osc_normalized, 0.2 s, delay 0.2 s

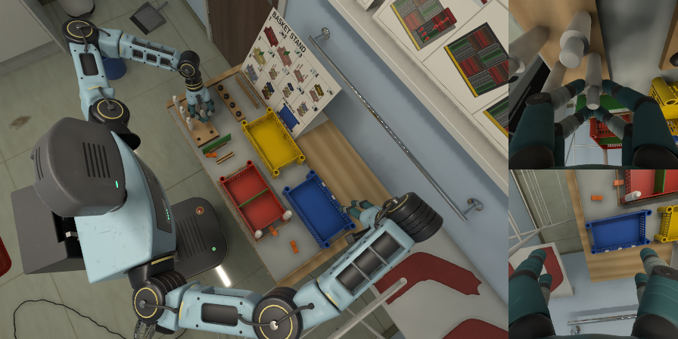R 574 -286 369, 0 0 -100, 0 100 0, 112, tips 19 -66 131, 19 66 131, -19 66 131, -19 -66 131. L 331 313 102, -4 -37 -93, 100 -9 0, 16, tips 18 16 130, 19 -16 131, -19 -6 128, -19 6 128. Base. Camera 271 -231 1066, 16 27 -95, 92 -39 4

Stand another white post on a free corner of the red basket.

[0.000, 0.000, 0.000, 0.000, 0.000, 0.000, -1.00, 0.000, 0.000, 0.000, 0.000, 0.000, 0.000, 0.000, 0.000, 0.000, 0.000, 0.000, 0.000, 0.013, -0.034, 0.123, 0.000, 0.000, 0.000, 0.99, 0.000, 0.014, 0.010, 0.000, -0.024, 0.020, 0.000, -0.028, 0.023, 0.000, 0.022, 0.017, 0.000, 0.000, 0.000]
